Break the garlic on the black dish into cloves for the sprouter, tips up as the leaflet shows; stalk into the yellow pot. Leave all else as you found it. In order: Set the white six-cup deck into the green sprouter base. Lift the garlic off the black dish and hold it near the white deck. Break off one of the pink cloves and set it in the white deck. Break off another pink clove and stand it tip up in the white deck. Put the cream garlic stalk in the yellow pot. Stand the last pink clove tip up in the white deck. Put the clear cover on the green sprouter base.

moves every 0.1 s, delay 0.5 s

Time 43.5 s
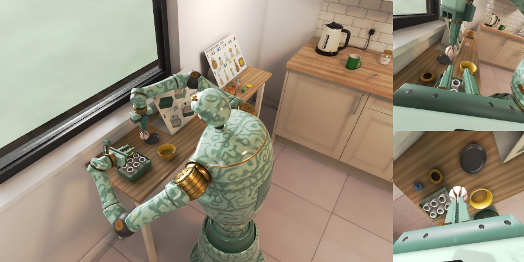C541 R429754539500600500582500558004e497693568 L419754509549525583586500449026e429757402

hold
hold
hold
hold
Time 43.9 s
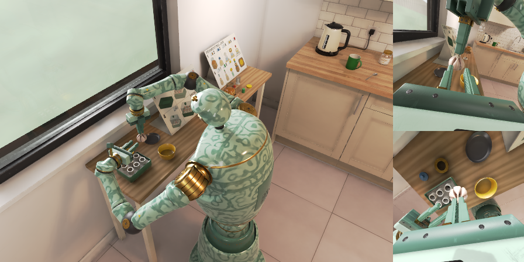C541 R428749529500600500582500557004e494690561 L422754518550505586586500450026e434767411

R501499500
hold
L501499500
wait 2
L503502507501500499500
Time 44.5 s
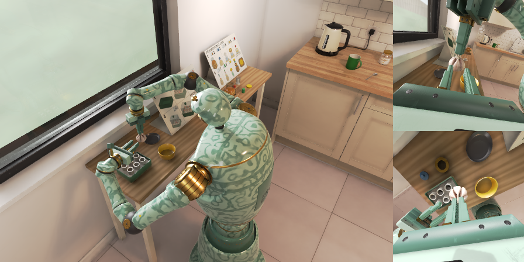C541 R428749528500600500582500557004e494690561 L422754518550504587587500450026e435767411

L506505514501501499500
L507505515500501499500
L506503512
L506501510
L506501508
L504501505
hold
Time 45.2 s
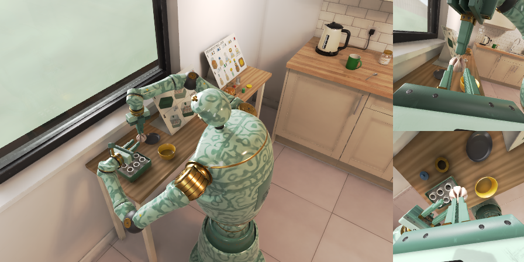C541 R428749528500600500582500557004e494690561 L423755521550503586586500450026e435768414

hold
L501499500500500500486
hold
hold
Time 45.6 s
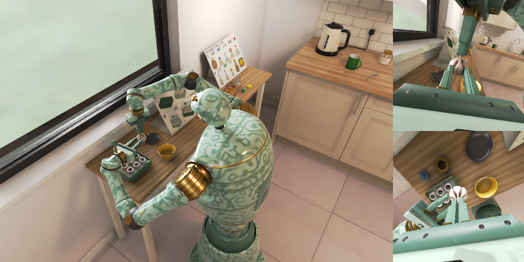C541 R428749528500600500582500557004e494690561 L426756525550503586586499450026e435769417

hold
hold
hold
L501498500
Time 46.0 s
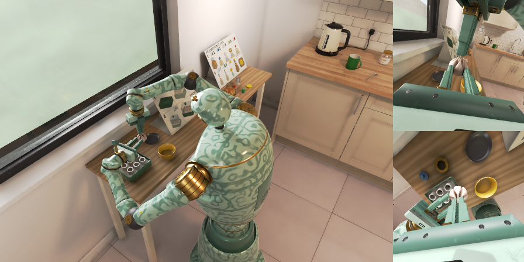C541 R428749528500600500582500557004e494690560 L426757526550503586586499450019e435769417

L501496500
L501495500
L501495501
L501496501
L500498499
L495499491
L491501484498500501500
